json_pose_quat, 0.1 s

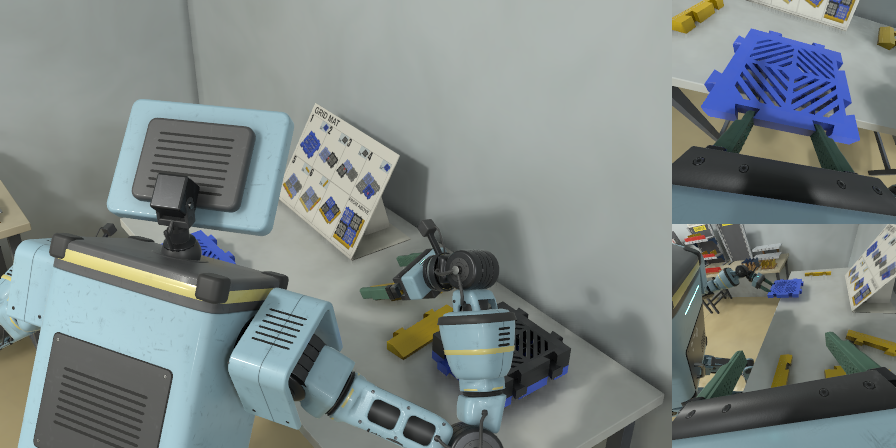R 364 -293 1089, 21 87 -45, 98 -21 6, 110. L 455 393 845, 71 -40 -58, -49 -87 0, 78. Base. Camera -827 -803 1978, 76 39 -51, 44 -90 -3
{"right": {"position": [0.364, -0.293, 1.089], "rotation": [0.310, -0.651, -0.547, -0.425], "gripper": 0.110}, "left": {"position": [0.455, 0.393, 0.845], "rotation": [0.116, 0.860, -0.227, 0.442], "gripper": 0.078}, "base": [0.000, 0.000, 0.000]}

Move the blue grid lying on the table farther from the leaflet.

{"left": {"position": [0.455, 0.394, 0.835], "rotation": [0.115, 0.858, -0.227, 0.446], "gripper": 0.060}}
